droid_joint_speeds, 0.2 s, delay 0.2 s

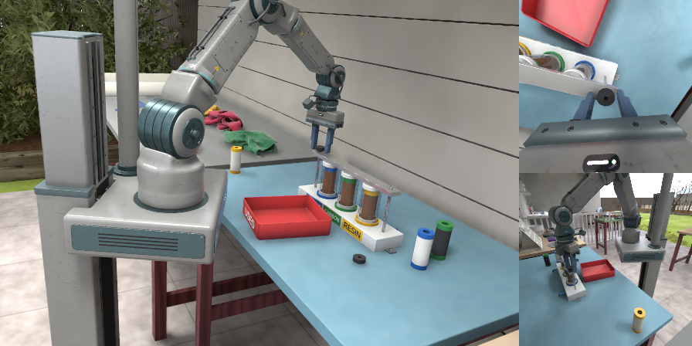R joints -59 41 -16 87 14 54 170, 445 428 176, -1 0 -100, -74 67 1, 42. Torso joints 545. Base. Camera 240 -913 557, 1 94 -34, 100 1 7

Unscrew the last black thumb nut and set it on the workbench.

[-0.02, -0.01, -0.02, 0.02, 0.01, 0.00, -0.08, 0.75, 0.000, 0.000, 0.000, 0.00]
